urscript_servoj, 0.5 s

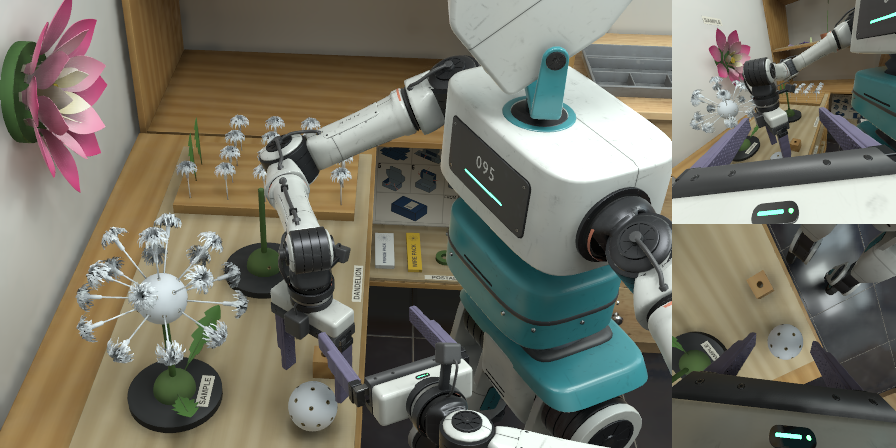R joints 64 19 -75 102 69 -100 52, 398 -36 876, -3 1 -100, -44 90 2, 102. L joints 51 72 -66 119 156 -45 90, 361 80 1064, -1 -98 -17, -100 1 0, 128. Torso joints 391. Base. Camera 781 881 1924, -33 -73 -60, -91 41 1
servoj([1.1221, 0.3321, -1.3128, 1.7747, 1.1991, -1.7451, 0.9035]) # right
rq_move(52) # right
servoj([0.8835, 1.2628, -1.1583, 2.0784, 2.7219, -0.7858, 1.5762]) # left
rq_move(0) # left
set_torso([0.391])
set_base([0.000, 0.000, 0.0000])

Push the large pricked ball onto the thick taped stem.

servoj([1.0460, 0.2919, -1.3994, 1.6649, 1.0724, -1.6202, 0.7886]) # right
servoj([0.8829, 1.2631, -1.1581, 2.0782, 2.7226, -0.7861, 1.5749]) # left
set_base([0.000, 0.000, 0.0001])
